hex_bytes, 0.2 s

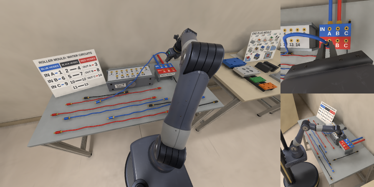R 219 400 676, -22 87 43, 89 0 46, 15. Base. Head -11 50. Camera 1425, 0 77 64, 100 0 0

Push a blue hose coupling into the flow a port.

8B583789C75095E913FFF800800800800800
